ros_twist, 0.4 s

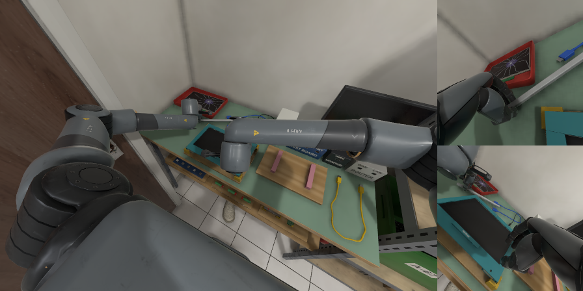R 441 121 125, 11 1 -99, 99 10 11, 28, tips 17 25 124, 26 70 125, 6 69 125, -13 40 67. L 653 437 28, 10 6 -99, -87 -47 -11, 9, tips 16 -34 123, 25 -59 124, 6 -59 124, -13 -40 63. Base. Camera 118 35 606, 56 28 -78, 46 -89 0

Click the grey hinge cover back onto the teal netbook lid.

right_twist: {linear: {x: 0.000, y: 0.000, z: 0.000}, angular: {x: 0.00, y: 0.00, z: 0.00}}
right_gripper: {position: 0.028}
right_thumb: {thumb_x: 0.000, thumb_y: 0.000, thumb_z: 0.000}
right_index: {index_x: 0.000, index_y: 0.000, index_z: 0.000}
right_middle: {middle_x: 0.000, middle_y: 0.000, middle_z: 0.000}
right_ring: {ring_x: 0.000, ring_y: 0.000, ring_z: 0.000}
left_twist: {linear: {x: -0.068, y: -0.041, z: 0.147}, angular: {x: 0.00, y: -0.01, z: -0.17}}
left_gripper: {position: 0.000}
left_thumb: {thumb_x: 0.000, thumb_y: 0.000, thumb_z: 0.000}
left_index: {index_x: 0.000, index_y: 0.000, index_z: 0.000}
left_middle: {middle_x: 0.000, middle_y: 0.000, middle_z: 0.000}
left_ring: {ring_x: 0.000, ring_y: 0.000, ring_z: -0.007}
cmd_vel: {linear: {x: 0.000, y: 0.000}, angular: {z: 0.000}}
